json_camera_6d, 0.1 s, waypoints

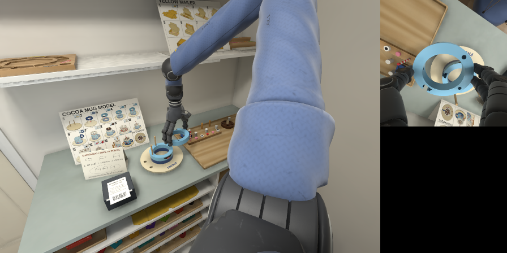R -70 44 876, 0 83 56, -57 46 -68, 123, tips 0 -74 177, 15 71 178, -15 72 178. Base. Head -60 32. Camera 664, 0 -85 -53
{"arm": {"position": [-0.070, 0.044, 0.876], "rotation": [0.820, 0.317, -0.476, -0.572, 0.460, -0.680], "gripper": 0.123, "thumb": [0.000, -0.074, 0.177], "index": [0.015, 0.071, 0.178], "middle": [-0.015, 0.072, 0.178]}, "base": [0.000, 0.000, 0.000], "head": [-1.040, 0.553]}

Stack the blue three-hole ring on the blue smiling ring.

{"arm": {"position": [-0.107, 0.042, 0.865], "rotation": [0.464, 0.517, -0.719, -0.886, 0.272, -0.376], "gripper": 0.109, "thumb": [0.000, -0.042, 0.179], "index": [0.015, 0.046, 0.179], "middle": [-0.015, 0.045, 0.179]}, "base": [0.000, 0.000, -0.001], "head": [-1.033, 0.553]}
